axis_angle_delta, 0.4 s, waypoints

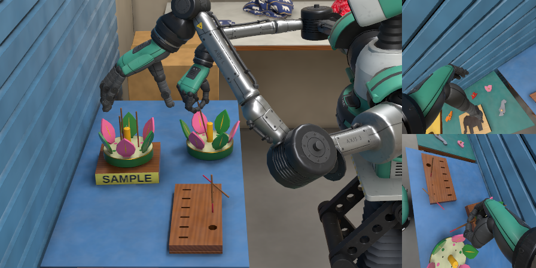R 464 -338 1005, -12 -12 -99, 70 70 -17, 0, tips 18 37 106, 19 52 108, 7 45 63, -10 42 56, -22 42 51. L 556 246 1306, 1 0 -100, -100 0 -1, 96, tips 15 12 123, 21 -106 124, 4 -106 125, -13 -107 122, -28 -104 102. Base. Camera 396 1381 1831, 3 -88 -47, -100 -3 -1

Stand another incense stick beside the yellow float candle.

right position: -2.4 -7.8 -4.3; rotation: -0.75 0.66 0.00 6.2; thumb: 0.0 0.5 -0.3; index: 0.1 -0.6 -0.3; middle: 0.0 0.0 0.0; ring: 0.0 0.0 0.0; little: 0.1 0.0 0.0
left position: 0.0 0.0 0.0
base: 0.0 0.0 0.0
